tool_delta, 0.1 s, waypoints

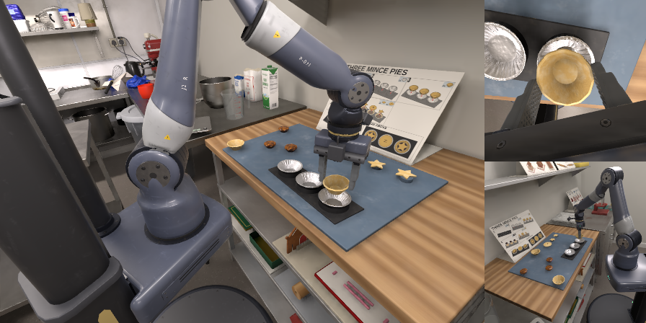R 203 348 480, -1 100 0, 80 0 -60, 61. Base. Camera 437, -5 49 87, 100 9 0

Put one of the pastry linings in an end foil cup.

R500501517499500500499 B500499500
